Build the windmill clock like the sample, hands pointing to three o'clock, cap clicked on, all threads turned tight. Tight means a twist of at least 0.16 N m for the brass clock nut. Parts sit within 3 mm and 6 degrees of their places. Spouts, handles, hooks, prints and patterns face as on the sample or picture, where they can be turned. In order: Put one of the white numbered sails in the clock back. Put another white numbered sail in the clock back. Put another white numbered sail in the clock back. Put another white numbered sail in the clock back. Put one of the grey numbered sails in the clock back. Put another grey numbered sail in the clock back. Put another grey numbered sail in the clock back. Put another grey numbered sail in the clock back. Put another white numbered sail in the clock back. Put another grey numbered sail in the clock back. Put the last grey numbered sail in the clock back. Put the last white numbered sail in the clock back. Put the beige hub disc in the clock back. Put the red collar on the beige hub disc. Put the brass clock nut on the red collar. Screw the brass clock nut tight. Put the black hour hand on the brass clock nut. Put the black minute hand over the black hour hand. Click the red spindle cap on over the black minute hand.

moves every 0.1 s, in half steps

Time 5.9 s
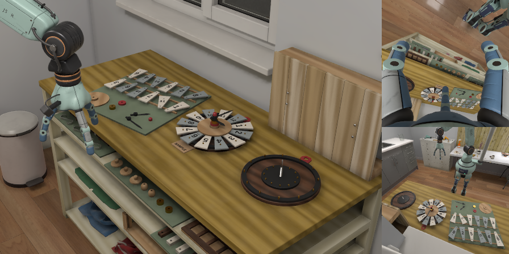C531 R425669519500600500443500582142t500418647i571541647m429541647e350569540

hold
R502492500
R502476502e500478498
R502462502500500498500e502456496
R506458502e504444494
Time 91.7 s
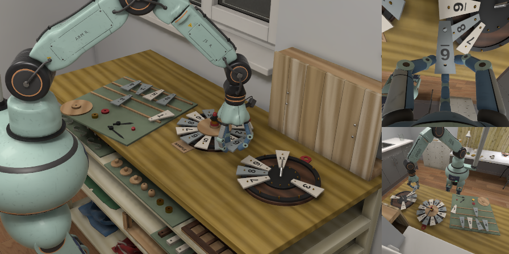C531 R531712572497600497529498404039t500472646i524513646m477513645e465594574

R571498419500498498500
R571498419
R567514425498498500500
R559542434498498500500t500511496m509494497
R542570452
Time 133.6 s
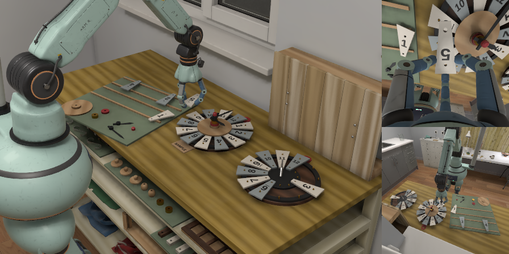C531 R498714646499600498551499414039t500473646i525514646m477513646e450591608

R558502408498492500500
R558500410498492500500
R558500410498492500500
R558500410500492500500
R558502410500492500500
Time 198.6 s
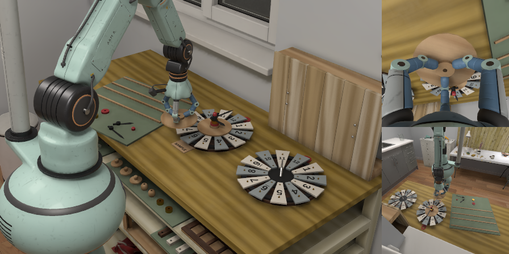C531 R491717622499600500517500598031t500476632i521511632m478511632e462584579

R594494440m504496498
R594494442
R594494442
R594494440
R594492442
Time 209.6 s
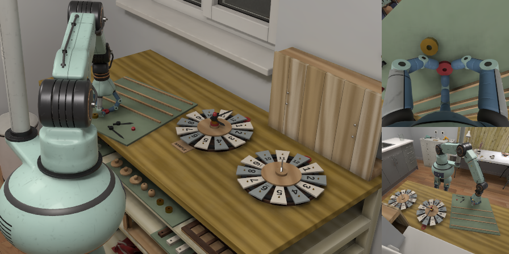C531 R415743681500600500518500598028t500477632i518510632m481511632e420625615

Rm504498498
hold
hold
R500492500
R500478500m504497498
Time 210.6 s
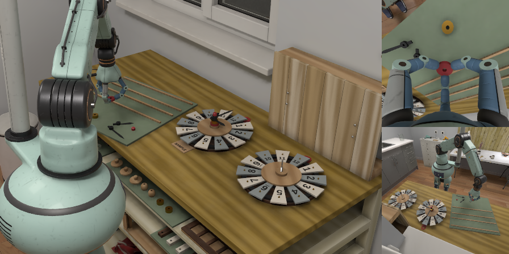C531 R425726675500600500517500598026t500478632i518510632m481510632e425609609

R588482439
R589490437
R589492437
R589494437
R591494438
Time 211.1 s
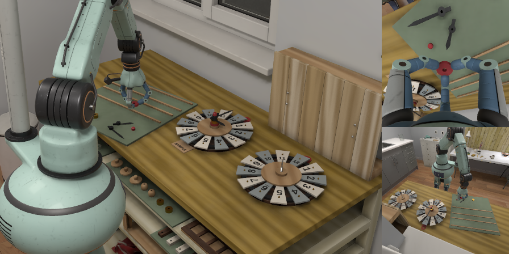C531 R446723659500600500517500598026t500478632i518510632m481510632e439597600

R590492440
R588492439
R589492437
R589492437
R588492439
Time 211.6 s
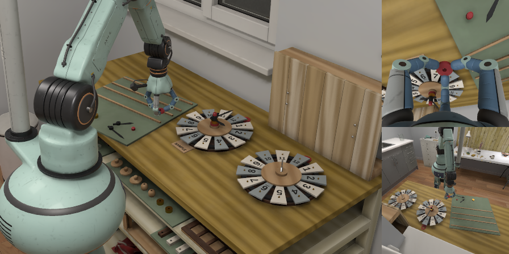C531 R473721640500600500517500598026t500478632i518510632m481510632e452590591

R586494439
R589492437
R589492437
R588494439
R589494437
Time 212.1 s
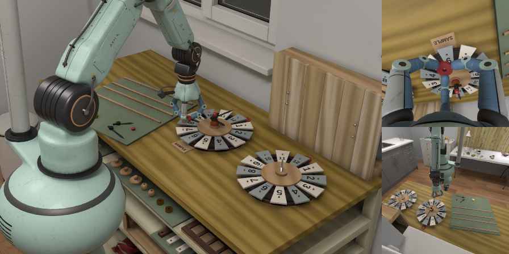C531 R497719623499600500517500598026t500478632i518510632m481510632e465588581

R591492438
R591492438
R588492439
R589492437
R589492437
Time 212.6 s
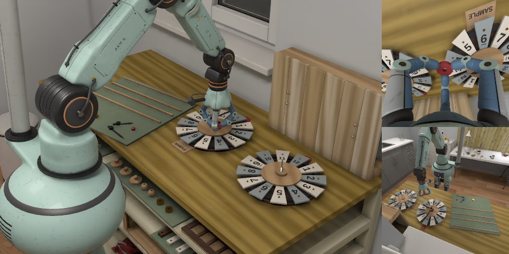C531 R522717606499600500517500598026t500478632i518510632m481510632e477588571

R588494439
R586494439
R589492437
R589492437
R589494437
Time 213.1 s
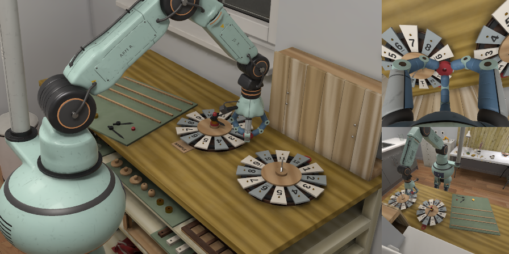C531 R544715590499600500517500598026t500478632i518510632m481510632e488593561

R588492439
R589494437
R582508441i497498499m504497498
R574528449
R553540464
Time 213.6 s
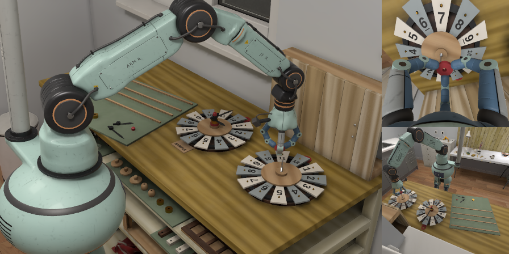C531 R566716574499600500517500598026t500478632i518510632m481510632e499604552

R525542483
R504530498
hold
R498502500
hold
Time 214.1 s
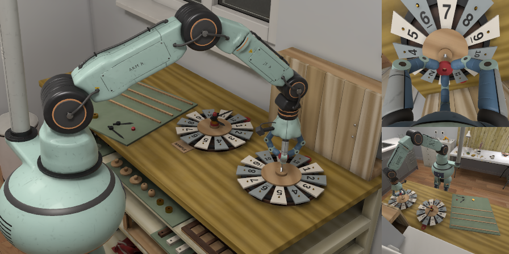C531 R569723572500600500518500598026t500478632i518510632m481510632e502609552

hold
R498506502
R498510502
R498512502
R500510500
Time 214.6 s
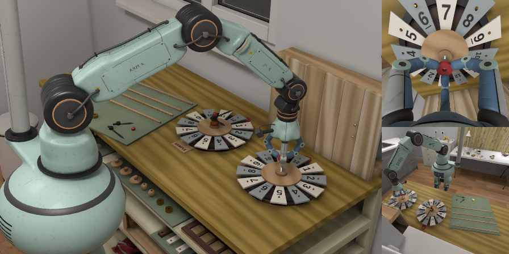C531 R569725572500600500518500598026t500478632i518510632m481510632e503610552

R500510500
R500512500
R500518500
R500522500
R500526500
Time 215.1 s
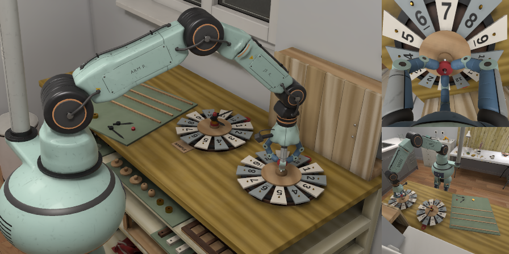C531 R569729572500600500518500598026t500478632i518510632m481510632e504613552

R500528500
R500528500
R500524500
R500516500
R498512500
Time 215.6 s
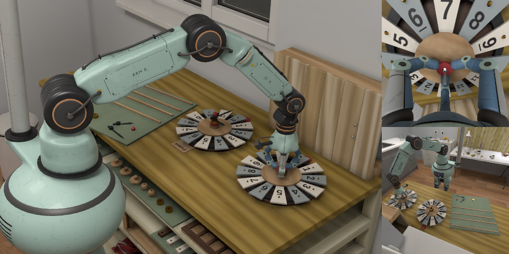C531 R569735572500600500518500598026t500478632i518510632m481510632e505617553

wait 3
Rt500501499i498499499m502498499
Rt500499500i499500500m501500500
Rt500498500i502501500m498501500
hold
R500496500
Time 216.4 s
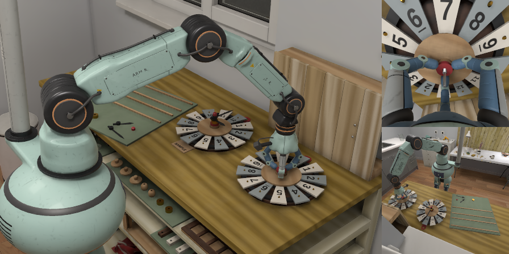C531 R569736572500600500518500598030t500476632i519511632m480511632e505617553

R500486500
R502468500
R500450500i501501500
R500440500m500501500
R500438500
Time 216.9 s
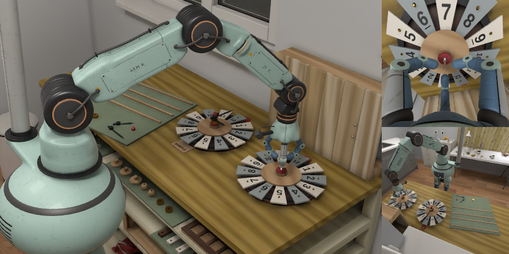C531 R569726572500600500518500598031t500476632i520511632m479511632e503611552

R500446500t500500501
R500462500
R500478500
hold
hold
R500500500
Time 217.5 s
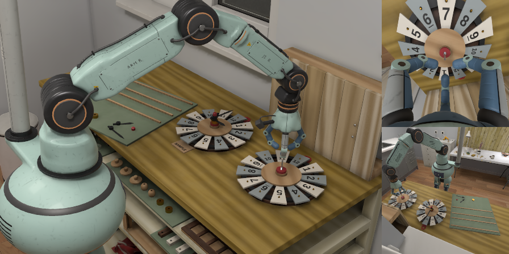C531 R569717572500600500518500598032t500476633i521512632m479512632e501605551

hold
Rt500498502i502501503m498501503
Rt500486510i513507511m487508511
Rt500465516i531518517m469518517
Rt500451512i543525512m457525512
Rt500460505i539523504m461522504
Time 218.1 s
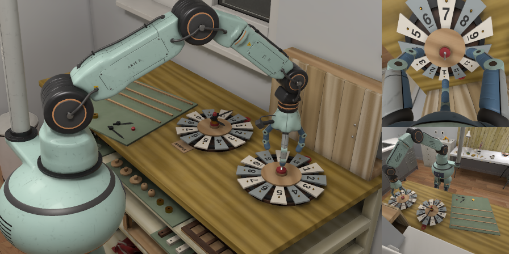C531 R569717572500600500518500598110t500436649i554531650m446531649e500605551

Rt500473498m476514498
hold
hold
hold
R490494506t500512500i490494500m510494500
R475488515500498500500t500513500
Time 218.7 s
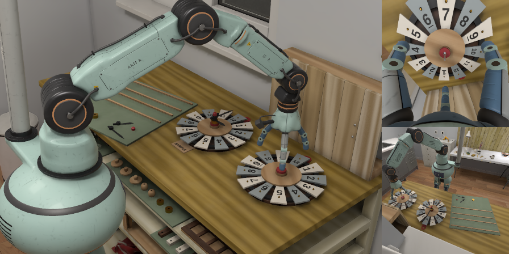C531 R568716573500600500518500598142t500420647i569540647m431540647e500605551

R449488532500496500500i491495499m509495499
R424494547500492500500t500507499i492496499m508496499
R412496555500492500500t500506499i491495499m509495499
R410498554500492500500t500505500i490494500m510494500
R408498556500492502500t500506500i490494500m510494500
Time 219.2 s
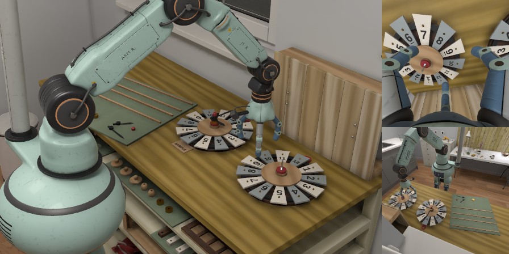C531 R549715585501600500511500599108t500436646i553531647m447531646e490594558

R408498556500492502500t500507500i490494500m511494500
R408498556500490500500t500508500i490494500m510494500
R406498556500490500500t500508500i490494500m510494500
R406498556500492502500t500508500i490494500m510494500
R408498556500492502500t500508500i490494500m510494500
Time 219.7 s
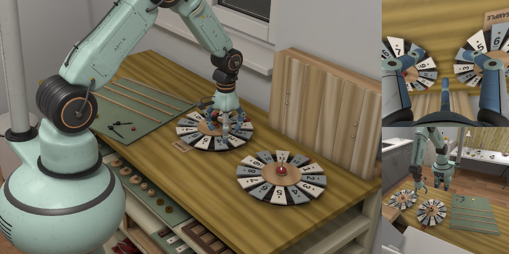C531 R523714600501600499503501600079t500447647i539523647m461522647e477586566

R408500558500492502500t500508500i490494500m510494500
R406498558500492502500t500512500i490494500m510494500
R406498556502490502500t500512500i489494500m510494500
R406498556502490502500t500512500i495497500m504498500
R408500556500492502500t500512500i495497500m505498500
